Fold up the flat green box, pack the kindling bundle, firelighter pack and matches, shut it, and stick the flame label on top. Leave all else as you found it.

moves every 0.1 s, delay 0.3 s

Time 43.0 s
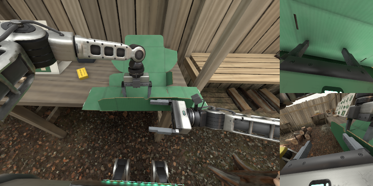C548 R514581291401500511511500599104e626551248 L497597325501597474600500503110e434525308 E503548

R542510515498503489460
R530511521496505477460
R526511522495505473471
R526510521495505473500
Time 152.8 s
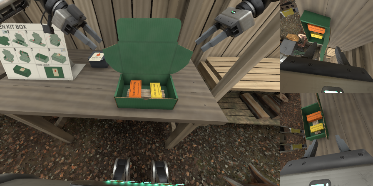C548 R557544348436577505509501600044e612520279 L460544351564577498501501600045e395523290 E503548

R495506500500500500485 L505506499500500499484
R499502500 L502502499
R499502499500502501500 L502502499499499500500
R498502496500513500500 L503502495499487500500e487495487
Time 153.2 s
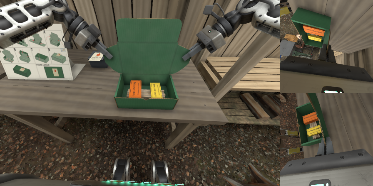C549 R548554349437577507511501599003e612523280 L468554351564577500500500600003e396526291 E503548

R497502492499525500500 L503502490499473500500
R495502490499532500500 L505502487500466500500
R494502490499534500500 L506502487499464500500
R493502491499534499500e508487484 L508502488499465500500
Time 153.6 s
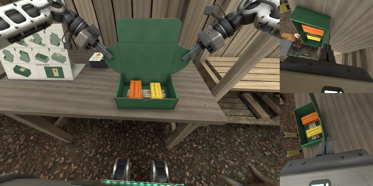C548 R548554347439577520530500595002e616523274 L468554349563577514479500598002e391524285 E503548

R492503492499533499500e501483493 L509503490498466501500
R491503493499533500500e496486502 L510503491498466500500
R490503494499533500500e490486512 L511503492498466500500e516493517
R490503496498533500500e484490522 L512503493498466500500e525500528
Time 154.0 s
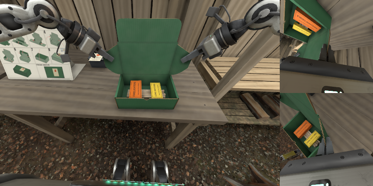C548 R546554344454577545569500572002e620518266 L470554345549576542436499577002e386519279 E503548

R490502498498532500500e479493528 L512502495498467500500e532499533
R491502499499529500534 L512502497498469500500
R496500498499512500500 L509502498499479500500
R502496495499489500540 L505502499499492500500
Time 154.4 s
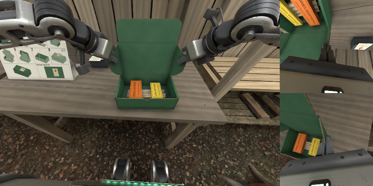C548 R541554341485576563597500524002e614514274 L475554342517576563404500527002e396517289 E503548

R511488492499474500500
R518482490499467500500 L500502500
R522479492500465500500
R524482497503466502500
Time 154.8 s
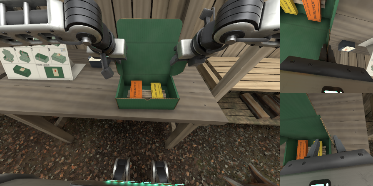C549 R541553339484577562597500525046e616514271 L477554341505576565400500508002e403515294 E503548

R526486501505467504500
R527492509505468504500
R526499522504469504500e495516516
R524506531503470505500e487517532
